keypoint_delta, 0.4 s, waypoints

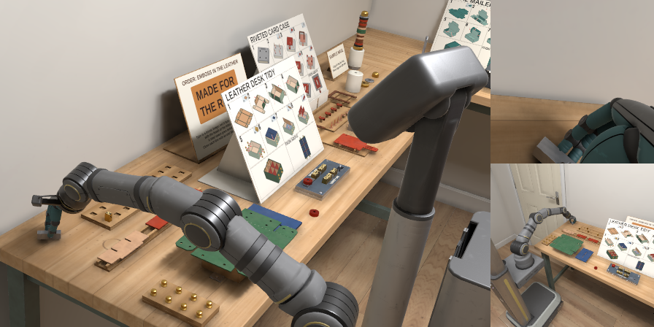R -327 865 1258, -23 97 -8, -30 0 95, 9, tips 13 27 104, 18 50 105, 4 49 105. Base. Camera 887, 6 46 89, 99 -12 0

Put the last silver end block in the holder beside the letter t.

R506429502497499508502499490t501514496i499491497m500495498 B500500500
